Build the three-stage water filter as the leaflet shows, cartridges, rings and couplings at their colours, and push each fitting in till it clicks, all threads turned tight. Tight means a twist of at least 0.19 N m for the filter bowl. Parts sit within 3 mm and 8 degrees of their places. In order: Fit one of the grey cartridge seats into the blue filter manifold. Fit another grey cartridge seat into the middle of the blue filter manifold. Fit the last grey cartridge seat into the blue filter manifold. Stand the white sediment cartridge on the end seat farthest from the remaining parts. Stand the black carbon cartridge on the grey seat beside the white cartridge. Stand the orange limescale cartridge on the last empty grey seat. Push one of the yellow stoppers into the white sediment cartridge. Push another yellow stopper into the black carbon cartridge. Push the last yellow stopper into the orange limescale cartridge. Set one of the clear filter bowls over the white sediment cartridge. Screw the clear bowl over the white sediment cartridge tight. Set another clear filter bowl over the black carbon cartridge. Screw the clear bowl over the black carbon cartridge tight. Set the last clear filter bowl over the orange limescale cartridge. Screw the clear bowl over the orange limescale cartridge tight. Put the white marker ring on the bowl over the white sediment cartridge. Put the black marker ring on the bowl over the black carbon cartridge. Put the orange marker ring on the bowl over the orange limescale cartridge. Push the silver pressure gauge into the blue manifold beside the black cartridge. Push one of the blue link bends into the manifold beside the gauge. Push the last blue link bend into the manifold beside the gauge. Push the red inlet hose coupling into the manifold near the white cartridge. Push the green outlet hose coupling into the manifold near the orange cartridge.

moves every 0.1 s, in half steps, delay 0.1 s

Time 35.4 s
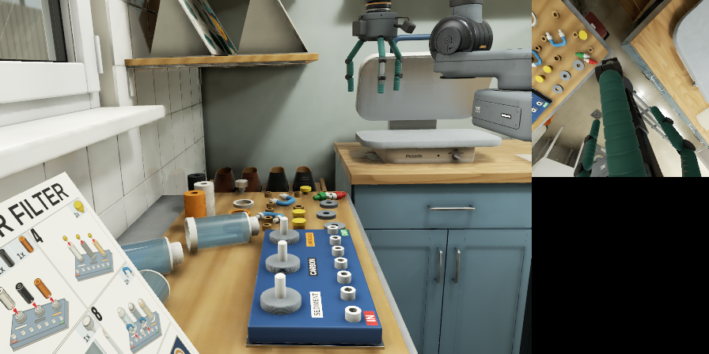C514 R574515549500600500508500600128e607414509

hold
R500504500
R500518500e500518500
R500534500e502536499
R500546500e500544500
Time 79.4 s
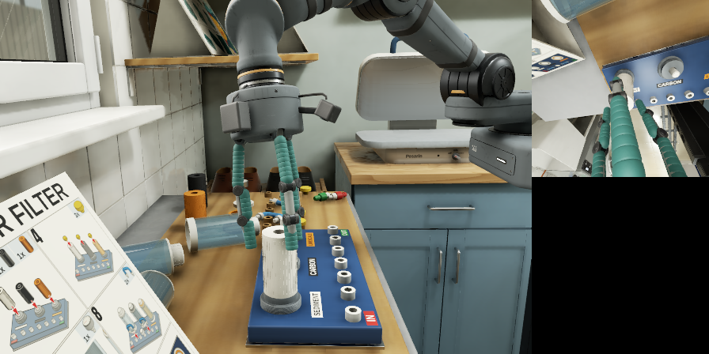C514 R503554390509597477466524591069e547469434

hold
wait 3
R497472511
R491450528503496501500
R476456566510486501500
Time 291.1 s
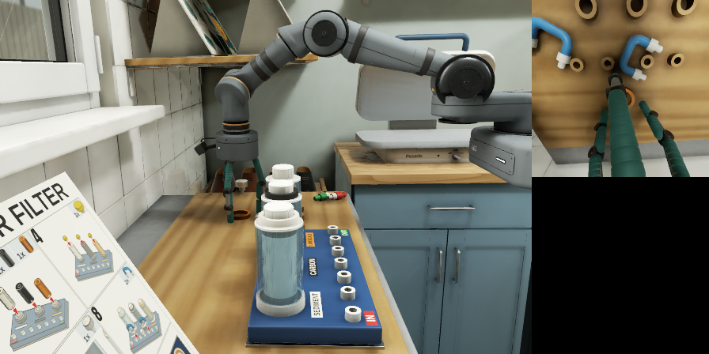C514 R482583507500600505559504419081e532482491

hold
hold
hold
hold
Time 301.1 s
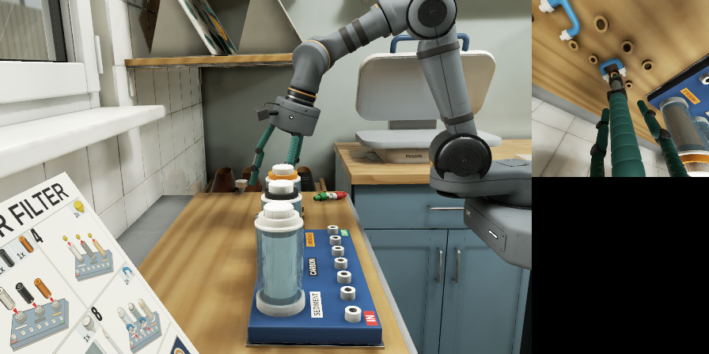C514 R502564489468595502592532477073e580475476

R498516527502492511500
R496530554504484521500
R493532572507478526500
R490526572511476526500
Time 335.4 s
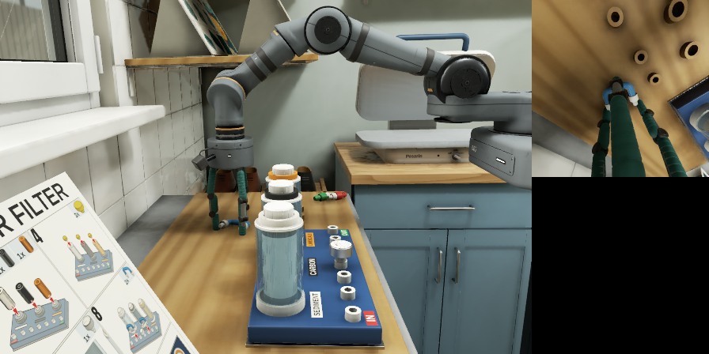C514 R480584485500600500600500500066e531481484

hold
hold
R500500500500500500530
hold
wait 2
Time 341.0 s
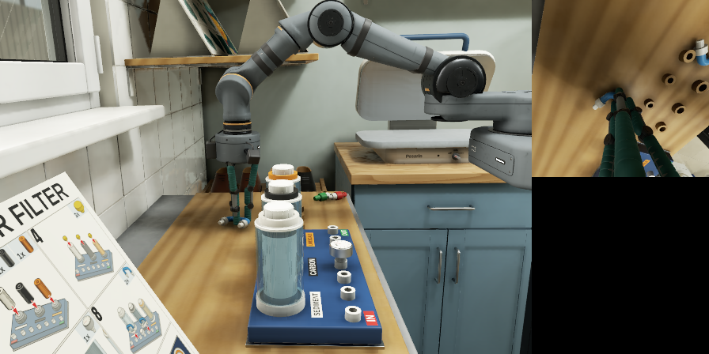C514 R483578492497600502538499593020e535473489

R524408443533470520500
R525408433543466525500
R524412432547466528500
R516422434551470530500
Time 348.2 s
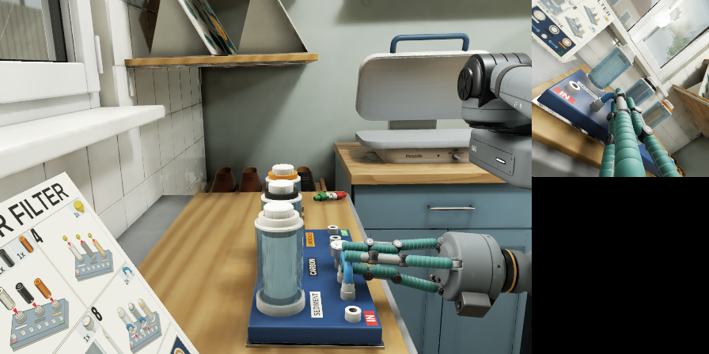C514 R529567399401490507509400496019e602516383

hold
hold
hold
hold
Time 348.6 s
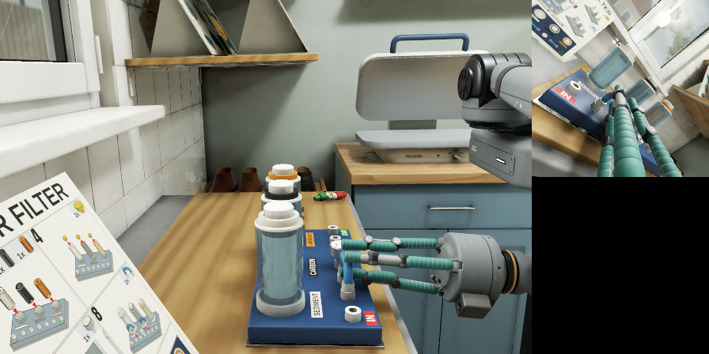C514 R529567399401491507509400496038e602516383

R501500502
hold
hold
hold
R524488504500504500500
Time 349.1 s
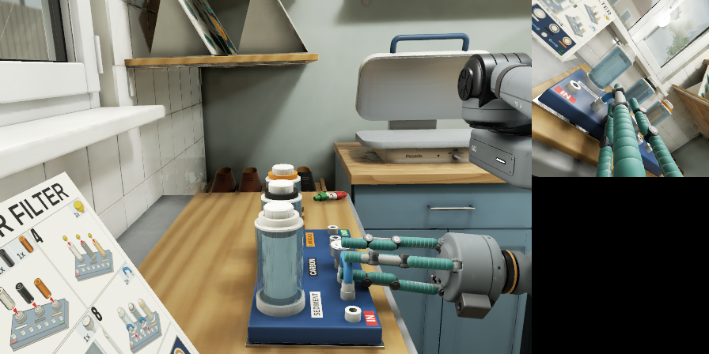C514 R529567399401491507509400496038e602516383

R543474513501510502491
R542458538506530506500
R525450572511554510500
R510448590512566512500
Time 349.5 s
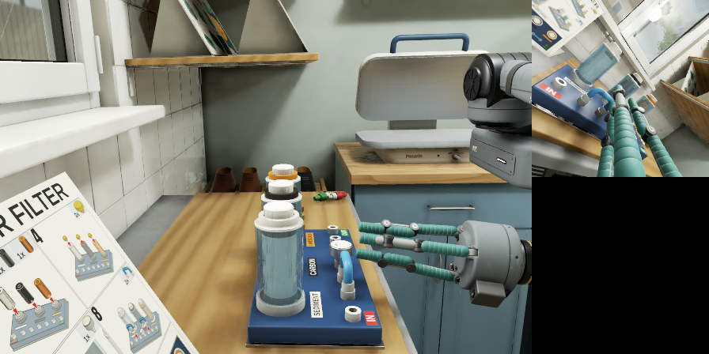C514 R537560405403488522511401491029e608512381

R507446596513570511500
R512446596513572511500
R517450590511572510500
R527456582505572509500
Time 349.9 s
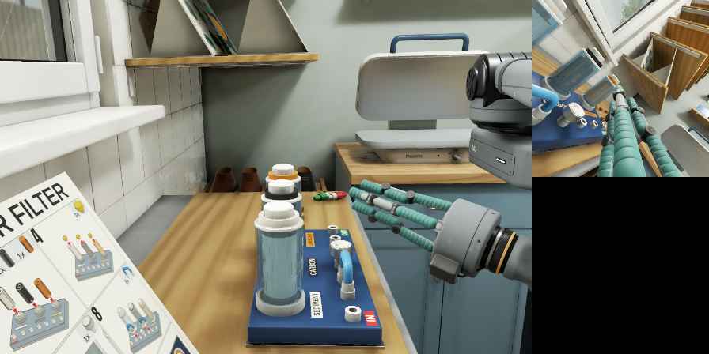C514 R539549425428477566509403477029e595507381

R537460573500572504500
R545464566498572504500
R548466560495572503500
R549468554494572501500
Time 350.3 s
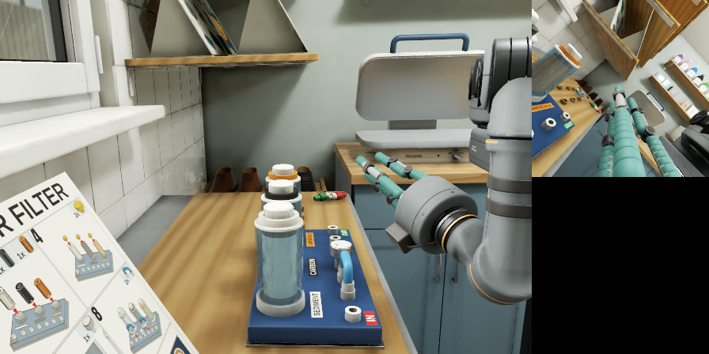C514 R549539442479477595497403476029e573501389

R551470546490570499500
R554476531484568496500
R556482515476568496500
R556486508475566497500
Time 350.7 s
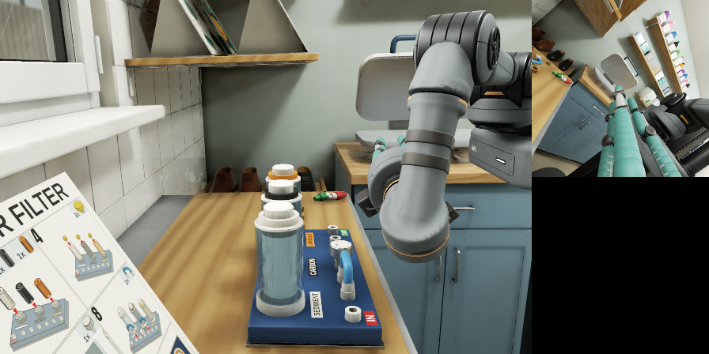C514 R560534448530490595486401494029e559492401

R555486506474566495500
R546488502473566493500
R535492500473568493500
R520498497475568494500
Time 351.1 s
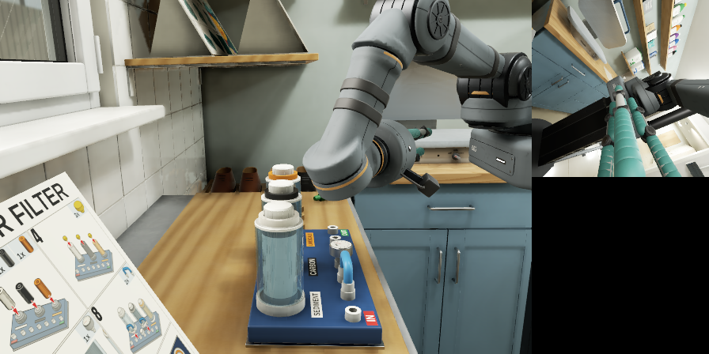C514 R570532449571506570485404523029e548482418

R508502498477568493500e440492614
R500504493477568493500
R496502493477568493500
R497502490477568493500
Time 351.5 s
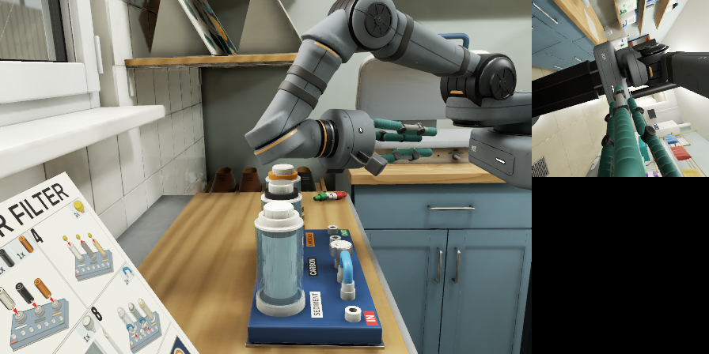C514 R570532447596510525498410544029e537481442

R495502489477568493500
R490504487481570495500
R484508486484570496500
R481512484488572496500
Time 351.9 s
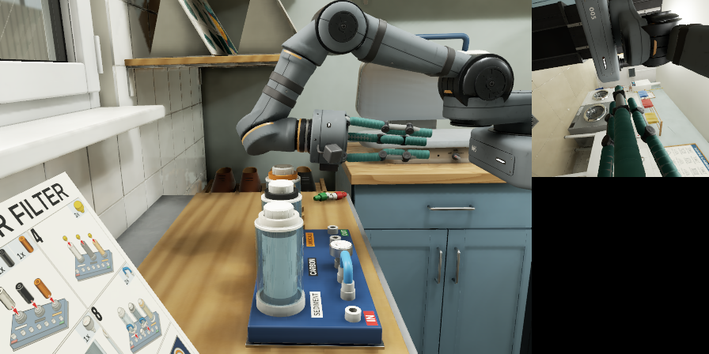C514 R569533445596505472520418553029e532482465

R477514481492572495500e522512594
R474516481495572496500
R472518484498570497500
R456524501505570501500
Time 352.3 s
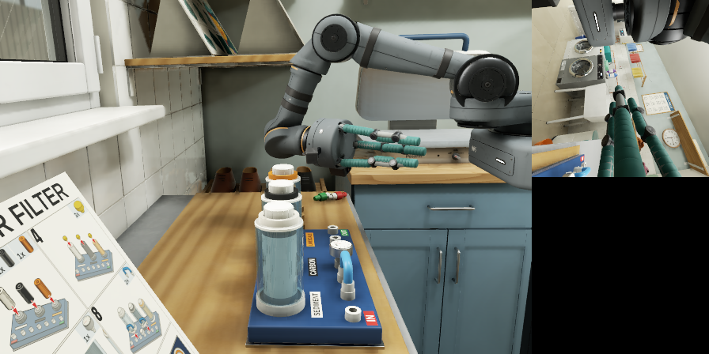C514 R564536441572499431540419542029e536485481

R439534519514568503500
R424542530522568505500
R418546538526566505500
R418550550531566505500
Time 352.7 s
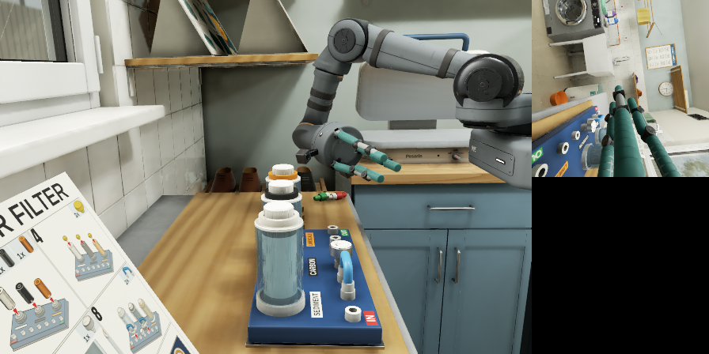C514 R548545446523512403555417503029e551484501

R425554562532564506500e577480526
R437558578534562505500
R450560591535560504500
R456562601535558504500
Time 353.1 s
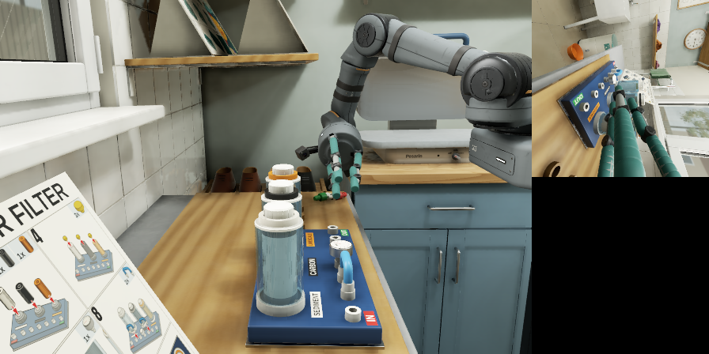C514 R535556460483531407551422464029e563482506

R460562604535556504500
R463558597534552503500
R467552588532546502500
R475540567524536502500
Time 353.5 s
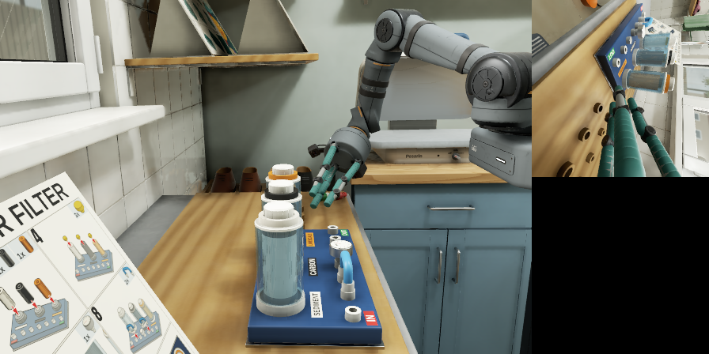C514 R526570483446552434528437428029e578479510

R485526544517524501500
R493512519510512501500
R498504504
hold
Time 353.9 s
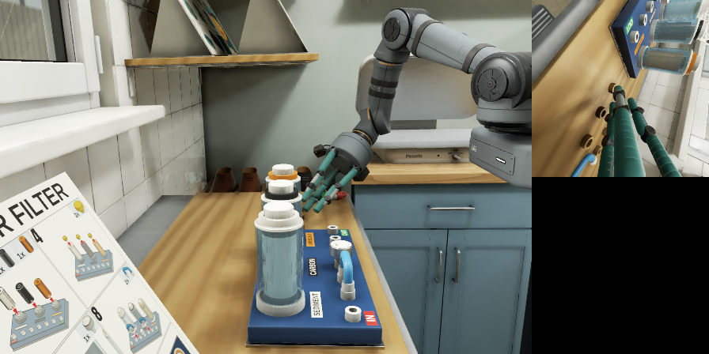C514 R524574489438556445520443420029e580479509

hold
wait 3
R499498498
hold
hold
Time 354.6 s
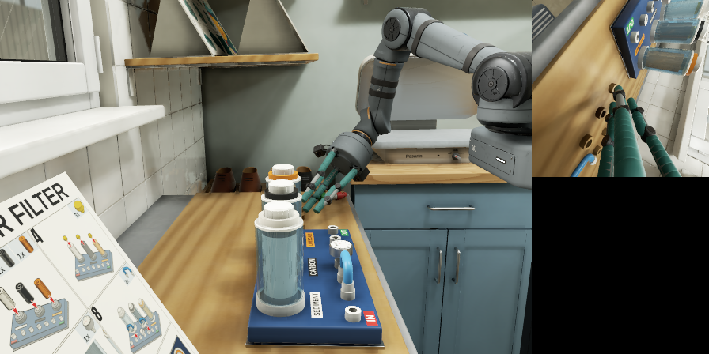C514 R524574489438556445520443420029e580479509

hold
hold
R498492501e503492493
R498476501e502478496
R500460500e500460500
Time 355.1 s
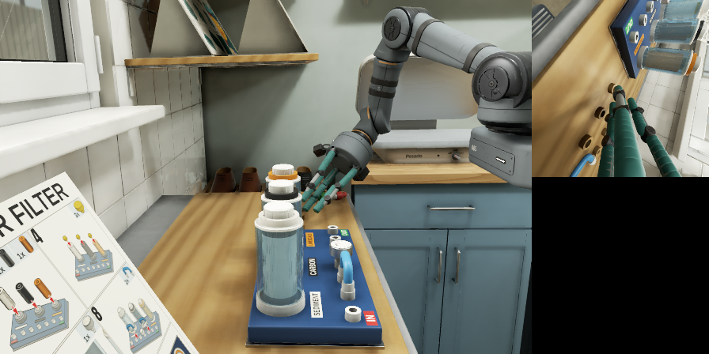C514 R524572489438556445520443420029e580477508

R501450502e502448499
R500446500e502446496
R501446497e501448497
R502458499e502460499
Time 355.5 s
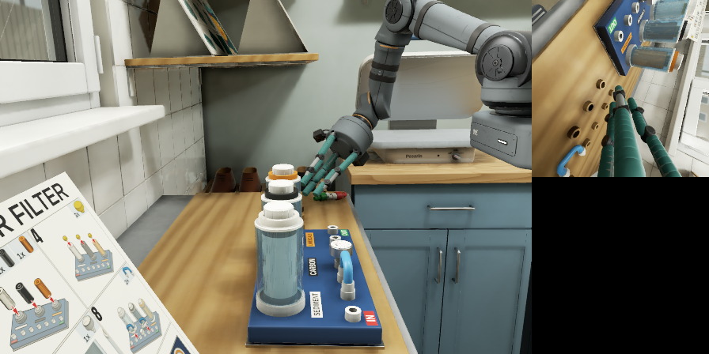C514 R524561489438556445520443420029e581465507

R500466500e499466503
R500472500e497470507
R500486500
hold
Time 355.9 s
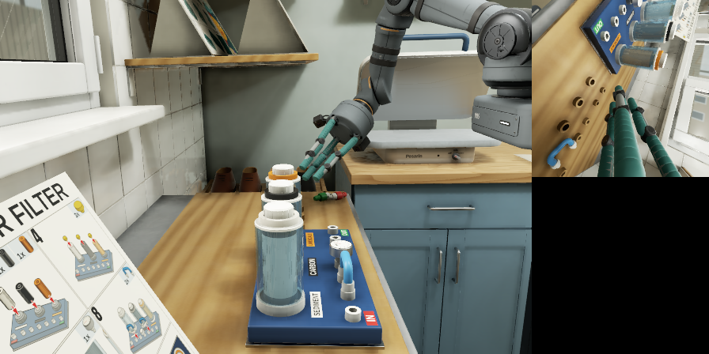C514 R524554489438556445520443420029e580459508

hold
hold
hold
R492500537515490510500
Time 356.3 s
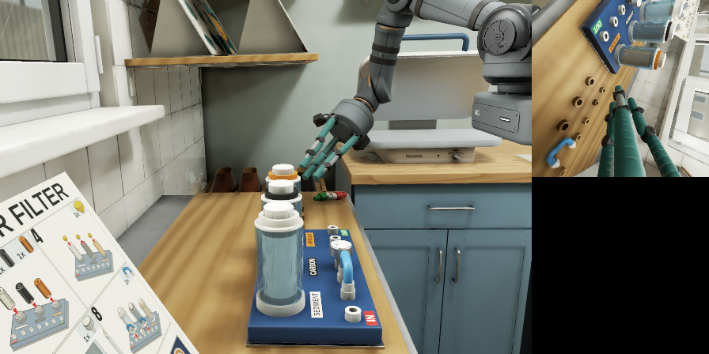C514 R524554489438556445520443420029e580459508

R485502575531480516500
R481514603538474512500
R482530614540472504500
R484550613537472487500
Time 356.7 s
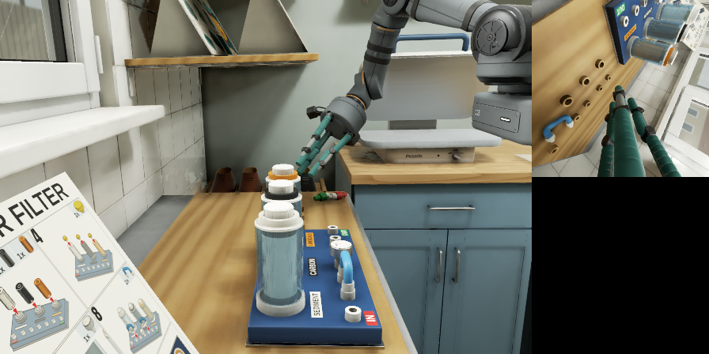C514 R521555502440561448535460415029e579461512

R487566602531474474500
R489568589526480470500e443542533
R492560568520486471500
R495544538512492481500
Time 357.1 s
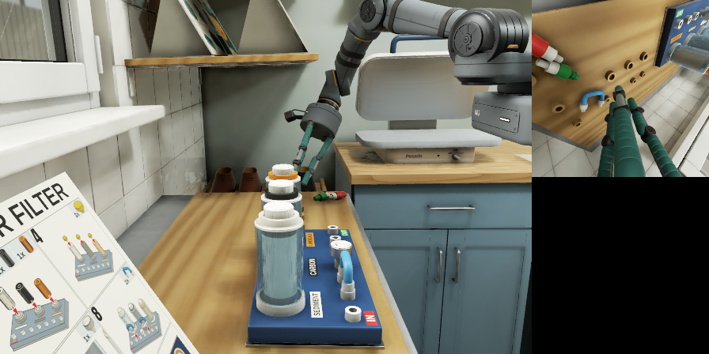C514 R518570526464581454548473416029e565471523

R498528515
R499516503503502498500
R502508499
hold
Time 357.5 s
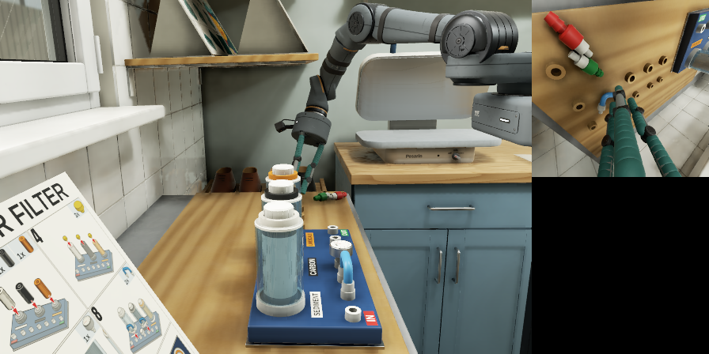C514 R518575530471585456548473417029e563474525

R500502500
hold
hold
hold
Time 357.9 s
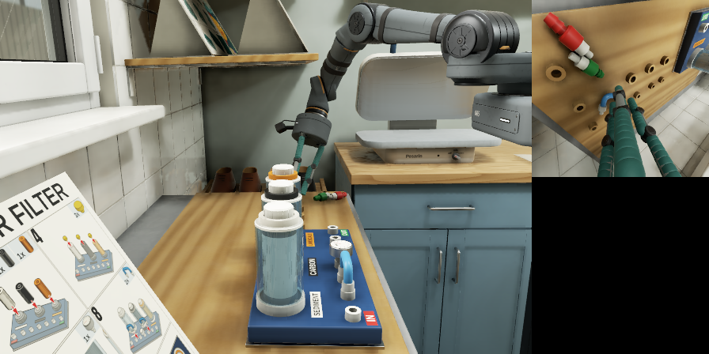C514 R518576530470585456548474416029e563474524

R486514497
R474528495499502503500
R475534494
R488526496
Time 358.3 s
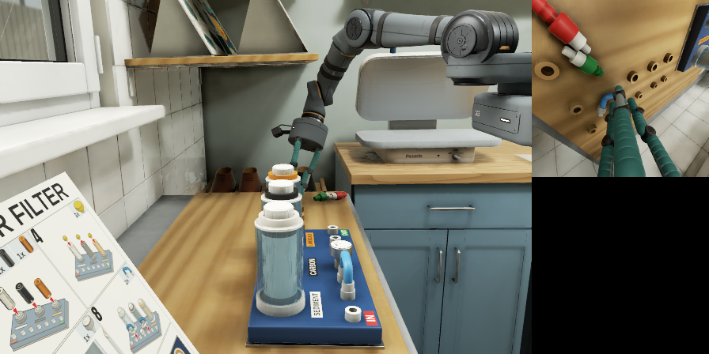C514 R514581529469585456548474416029e561478525

R496514498
R499506498
hold
R499506498502500499484
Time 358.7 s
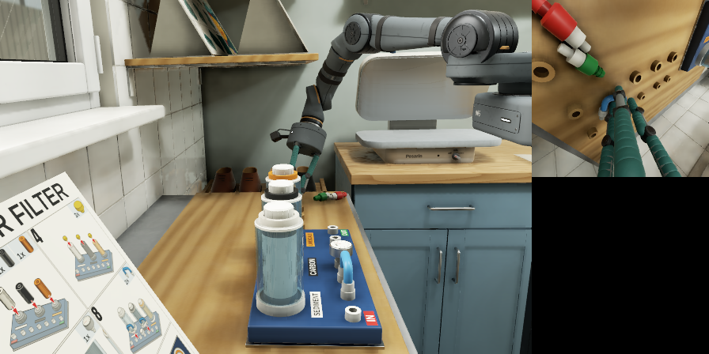C514 R514582528469584456547474416028e560480525

hold
hold
hold
hold
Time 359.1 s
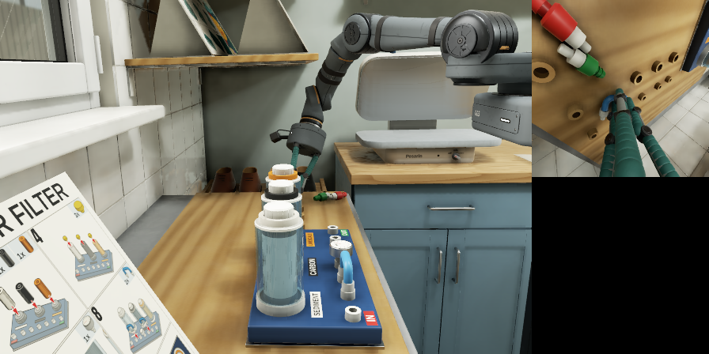C514 R514582528470585457547474416016e560480524

hold
R497500499498500501496
hold
hold
hold
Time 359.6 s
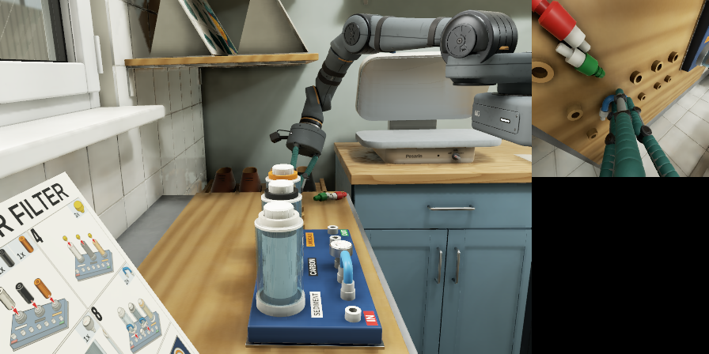C514 R514582528469585456547474416016e560480525

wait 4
R501502502
hold
hold
R513476502
R523456495501500502500
R504462456502504511500
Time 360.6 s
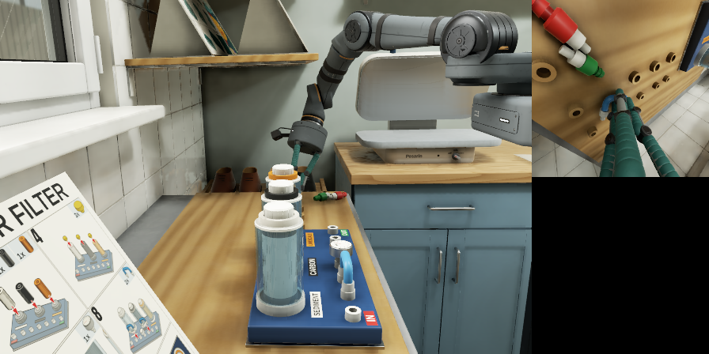C514 R516578528468585457547475416016e563475524

R474482411500510516500
R461494386500512516500
R462496383500510512500
R465498385501510509500
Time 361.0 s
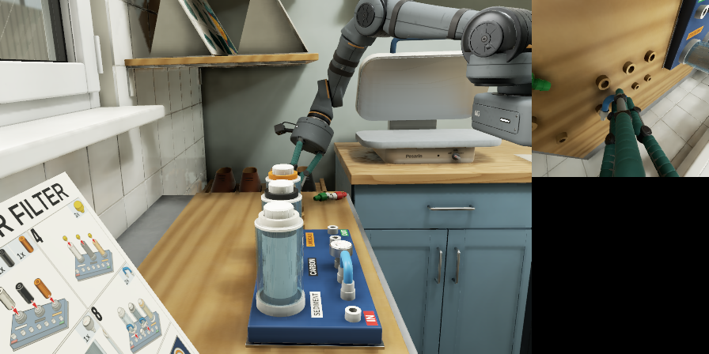C514 R510575509457581460544480412016e565471511

R460498388503510505500e500492404
R445492398504506500500e483494410
R428490405503500493500
R416498413499490487500
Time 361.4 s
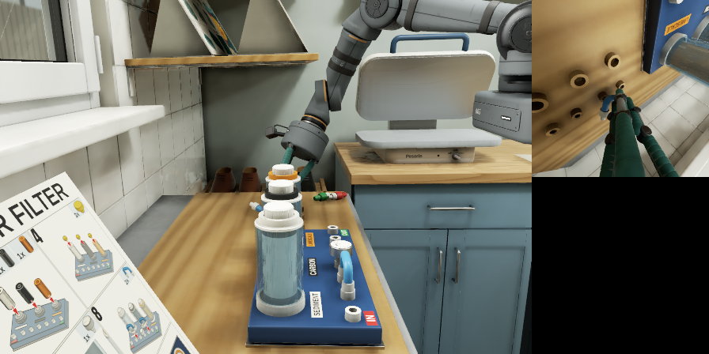C514 R500574486453581464539483410016e563469492

R414508421495482480500
R436518441494482483500
R460522461495488491500
R481520481
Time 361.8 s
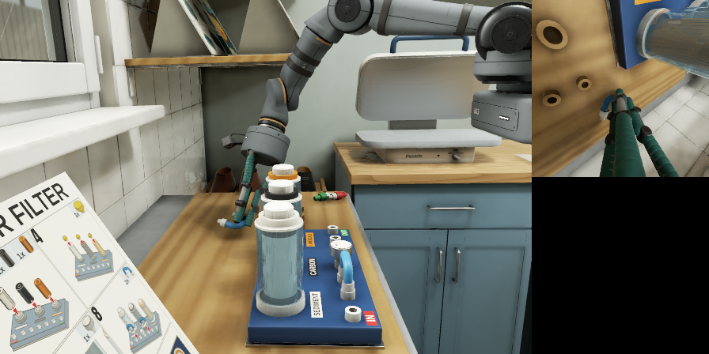C514 R484577470470585457547474416016e544473484

R497518495
R501514502
R499508503500500500500
hold
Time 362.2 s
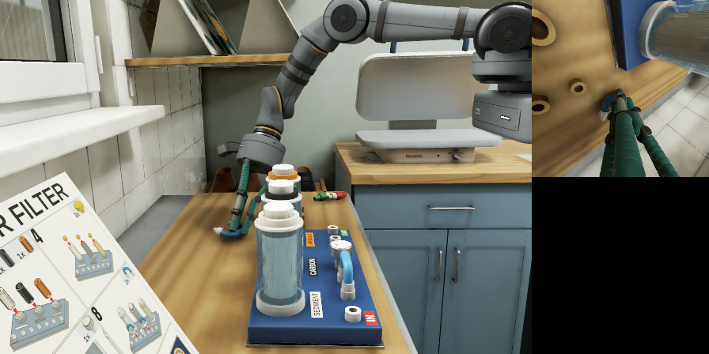C514 R483580470469584456547474416016e543475484

hold
hold
R500502500
R500506500
R500510500
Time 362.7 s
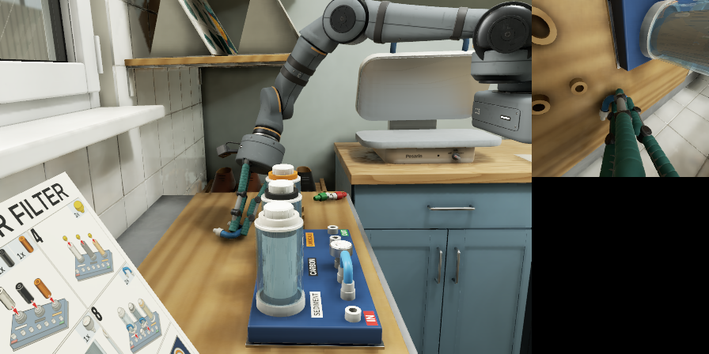C514 R483581470469585456548474416016e543476484

R500508500
R500506500
R500506500
R500506500
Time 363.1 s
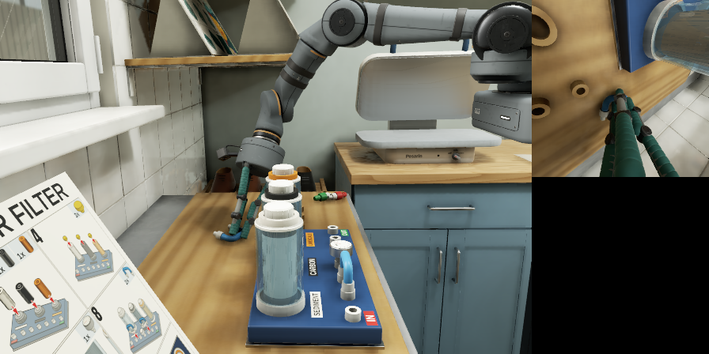C514 R483582470469585456548474416016e542477484

R500500500
hold
hold
hold
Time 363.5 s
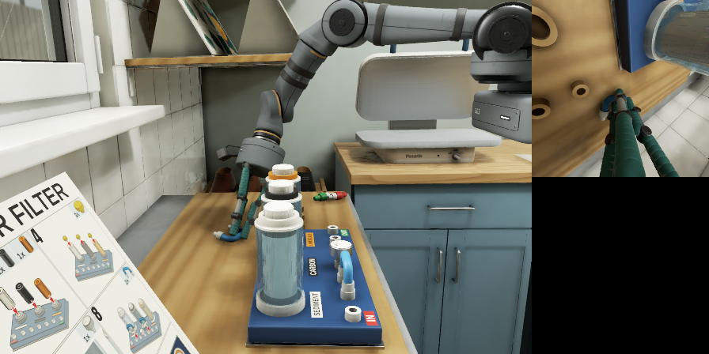C514 R483582470469585456548474416016e542477484

hold
hold
R500500500500500500511
hold
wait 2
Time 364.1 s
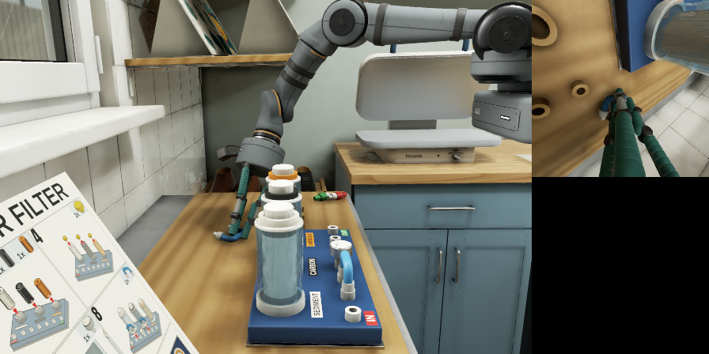C514 R483582470469585456548474416026e542477484

hold
hold
R510476513503498498500
R518452522508492498500
R514452515523478491500
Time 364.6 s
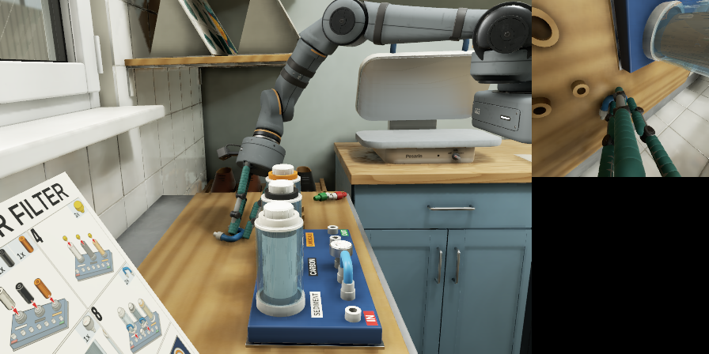C514 R484579471470586458548475416027e544472485

R508468498539462483517
R497480483551452480500
R494486483553448479500
R494494487546456484500
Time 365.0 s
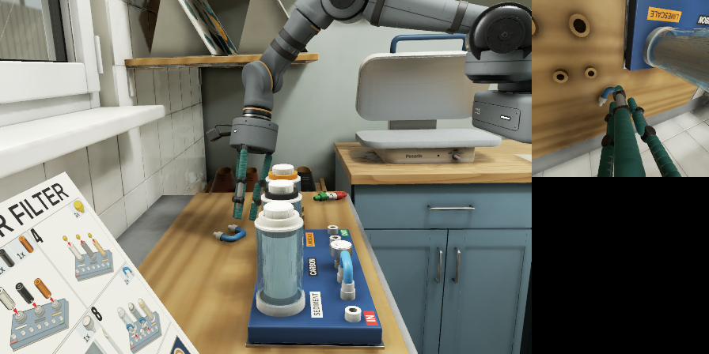C514 R485572471490597479570492429035e537465472

R496502493537466487500
R497512495521482492500
R498518497510494497500
R498516501
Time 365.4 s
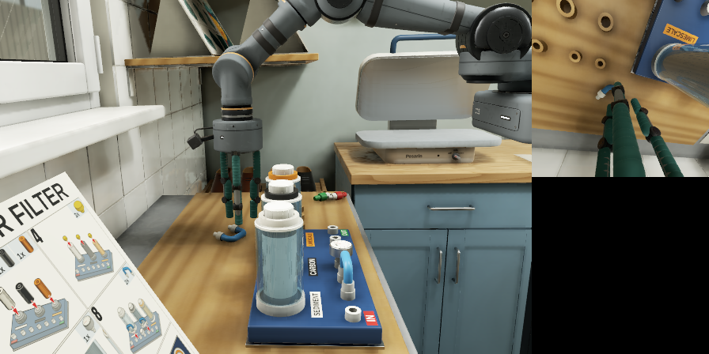C514 R485573469500600499582499443044e534467465

R500508500
R500502500
hold
R500502500
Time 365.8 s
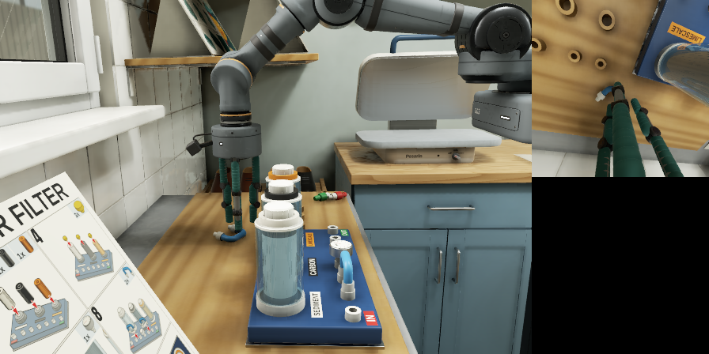C514 R485575469500600500582500443044e533469465

hold
hold
hold
R500520500
R498538501501498502500
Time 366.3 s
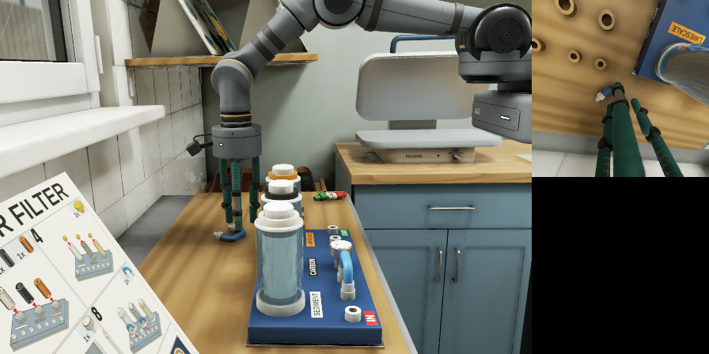C514 R485575469500600500582500443044e533470465

R498544501
R498534501
R500520500
hold
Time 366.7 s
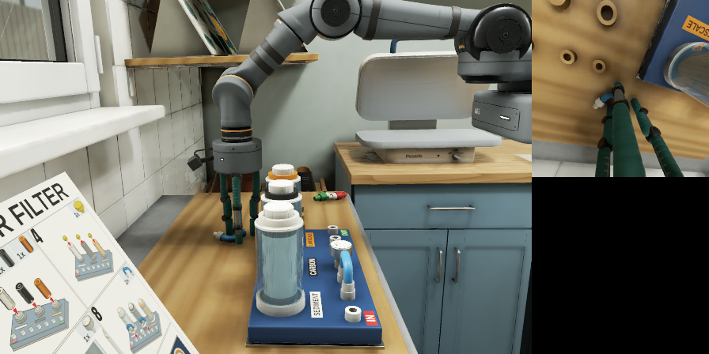C514 R484584470500600501583500444044e532475465

hold
R500504500498500501469
hold
hold
